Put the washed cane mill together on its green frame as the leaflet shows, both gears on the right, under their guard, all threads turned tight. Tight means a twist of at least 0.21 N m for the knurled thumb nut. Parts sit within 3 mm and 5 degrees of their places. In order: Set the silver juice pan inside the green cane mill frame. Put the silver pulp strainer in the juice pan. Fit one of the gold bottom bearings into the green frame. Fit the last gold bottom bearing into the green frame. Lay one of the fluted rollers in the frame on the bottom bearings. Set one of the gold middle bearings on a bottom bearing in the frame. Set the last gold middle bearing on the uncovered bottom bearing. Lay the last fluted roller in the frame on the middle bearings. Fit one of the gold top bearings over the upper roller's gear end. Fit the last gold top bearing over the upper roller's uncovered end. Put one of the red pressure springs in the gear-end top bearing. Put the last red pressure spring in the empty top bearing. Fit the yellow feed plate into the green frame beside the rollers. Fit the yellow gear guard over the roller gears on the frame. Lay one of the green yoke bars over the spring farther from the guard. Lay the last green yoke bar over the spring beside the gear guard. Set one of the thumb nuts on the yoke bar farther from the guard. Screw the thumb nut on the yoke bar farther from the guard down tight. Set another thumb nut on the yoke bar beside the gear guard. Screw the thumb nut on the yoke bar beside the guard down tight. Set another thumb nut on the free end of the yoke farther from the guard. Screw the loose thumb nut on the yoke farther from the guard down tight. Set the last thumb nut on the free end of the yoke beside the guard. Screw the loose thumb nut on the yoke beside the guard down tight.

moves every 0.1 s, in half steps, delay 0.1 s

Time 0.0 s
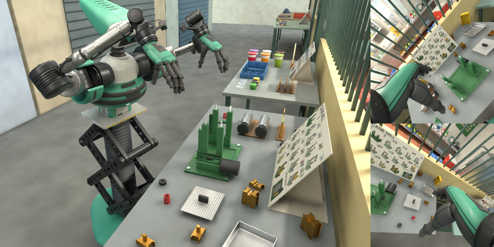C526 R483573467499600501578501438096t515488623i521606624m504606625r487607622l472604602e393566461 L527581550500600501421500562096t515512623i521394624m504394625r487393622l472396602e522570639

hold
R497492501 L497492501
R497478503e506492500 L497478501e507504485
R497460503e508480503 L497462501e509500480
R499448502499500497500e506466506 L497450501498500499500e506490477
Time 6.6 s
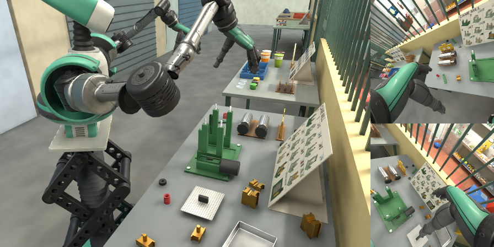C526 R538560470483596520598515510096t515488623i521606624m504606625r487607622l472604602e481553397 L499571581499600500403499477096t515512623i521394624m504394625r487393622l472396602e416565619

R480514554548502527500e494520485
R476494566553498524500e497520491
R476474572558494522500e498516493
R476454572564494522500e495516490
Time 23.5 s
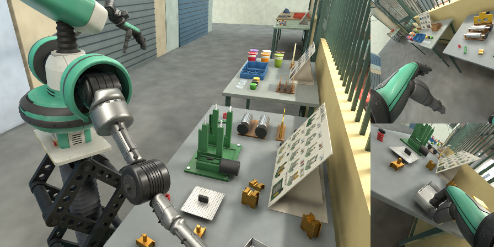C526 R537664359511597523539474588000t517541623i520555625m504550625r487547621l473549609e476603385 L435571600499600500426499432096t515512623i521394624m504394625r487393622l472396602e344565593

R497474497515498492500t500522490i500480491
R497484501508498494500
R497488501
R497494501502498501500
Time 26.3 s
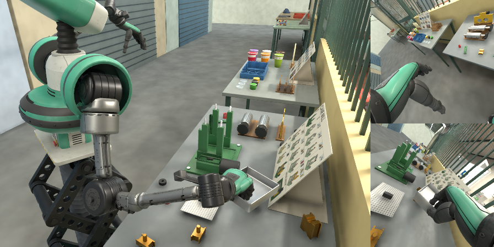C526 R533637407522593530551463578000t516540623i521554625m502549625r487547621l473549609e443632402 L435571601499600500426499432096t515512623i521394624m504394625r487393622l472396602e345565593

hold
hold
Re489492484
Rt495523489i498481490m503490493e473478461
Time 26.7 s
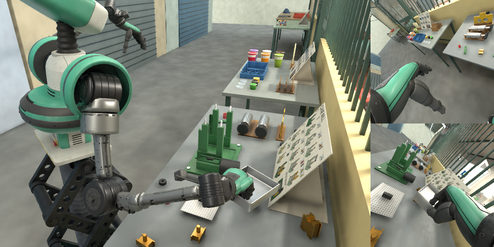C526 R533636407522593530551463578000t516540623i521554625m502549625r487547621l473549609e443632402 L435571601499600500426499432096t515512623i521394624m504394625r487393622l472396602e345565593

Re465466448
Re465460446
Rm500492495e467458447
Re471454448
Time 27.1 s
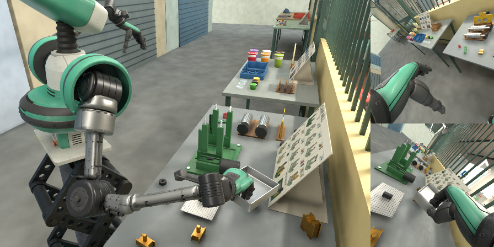C526 R533636407522593530551463578000t516540623i521553625m506550625r487547621l473549609e437625392 L435571600499600500426499432096t515512623i521394624m504394625r487393622l472396602e345565593

R498498499e474450451
Re482456460
hold
hold
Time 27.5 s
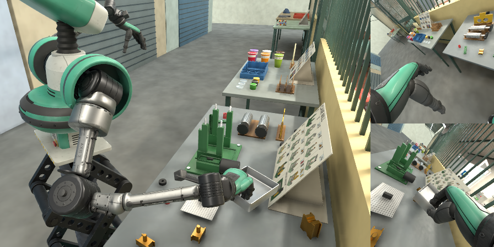C526 R533636407522593530551463578000t516540623i521554625m505550625r487547621l473549609e432615382 L435571600499600500426499432096t515512623i521394624m504394625r487393622l472396602e345565593

hold
hold
hold
R499496516501504498500
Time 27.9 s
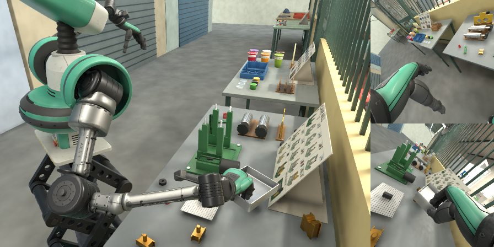C526 R533636407522593530551463578000t516540623i521554625m505550625r487547621l473549609e432615381 L435571600499600500426499432096t515512623i521394624m504394625r487393622l472396602e345565593

R496492537501506496500
R492488561503508497500
R492486582503510497500e475506511
R490484594504512495500t494522490m500491495
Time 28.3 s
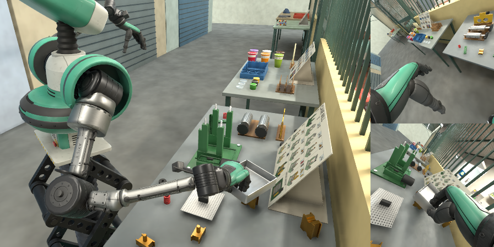C526 R532635419525592530555461574000t516540623i521554625m505550625r487547621l473549609e428616383 L435571600499600500426499432096t515512623i521394624m504394625r487393622l472396602e345565593

R488482599504512495500
R490482600504512495500
R490482600504512493500
R489484595504512493500
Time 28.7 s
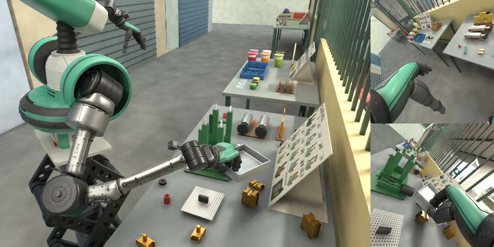C526 R530632438530591529559458569000t516540623i521553625m506550625r487547621l473549609e425617385 L435571600499600500426499432096t515512623i521394624m504394625r487393622l472396602e345565593

R490484585504510495500
R493486565501508496500
R496490543501506496500
R497496520
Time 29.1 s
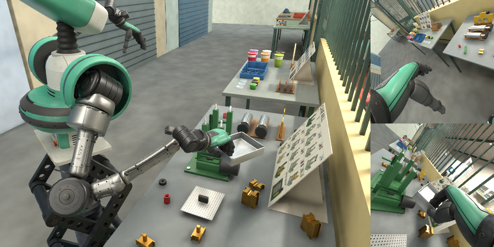C526 R529629455535589528563455564000t516540623i521553625m506550625r487547621l473549609e426622389 L435571601499600500426499432096t515512623i521394624m504394625r487393622l472396602e345565593

R499498508
R499498502
hold
hold
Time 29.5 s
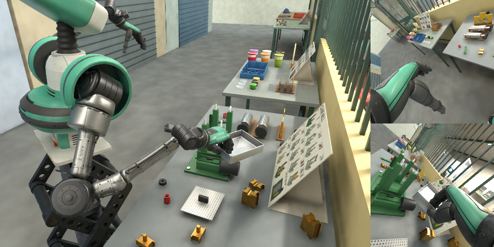C526 R529629456535589528563455563000t516540623i521553625m506550625r487547621l473549609e427622390 L435571600499600500426499432096t515512623i521394624m504394625r487393622l472396602e345565593

B500502497
B501510488
B502520475
R496496507 B504530462
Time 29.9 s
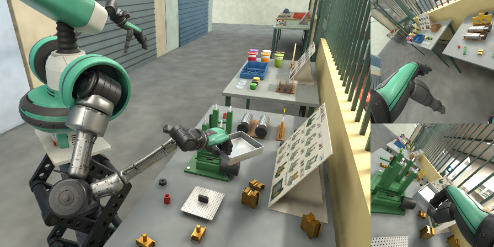C526 R527629454536589528565455562000t516540623i521553625m506550625r487547621l473549609e424622391 L437570601499600500425499434096t515512623i521394624m504394625r487393622l472396602e345565595

B506539451
B507547442
B508552435
B508555430
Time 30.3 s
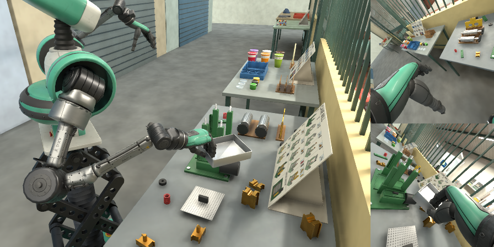C526 R511629451540589521574455549000t516540623i521553625m506550625r487547621l473549609e398622407 L449571612499600500414499449096t515512623i521394624m504394625r487393622l472396602e359565622

B509555429
Rr501495497 B509554431
B508551435
B506545442
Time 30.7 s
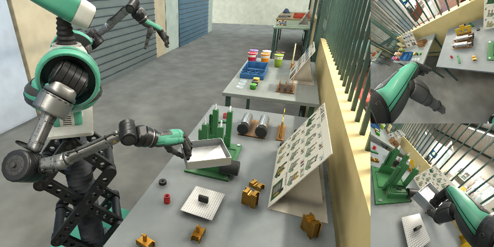C526 R493629450544589512583455533000t516540623i521553625m506550625r487547621l473549609e373622429 L464571620499600500406499467096t515512623i521394624m504394625r487393622l472396602e379565648

B505538452
B504529464
B502519477
B501508490
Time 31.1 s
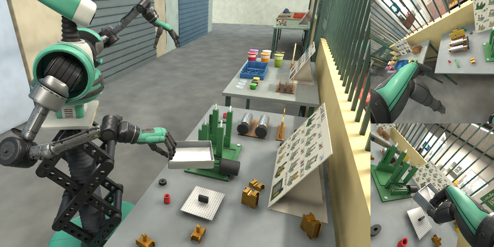C526 R483629452545589507586455524000t516540623i521553625m506550625r487547621l473549609e362622444 L474571623499600500402499478096t515512623i521394624m504394625r487393622l472396602e392565661

hold
hold
hold
hold
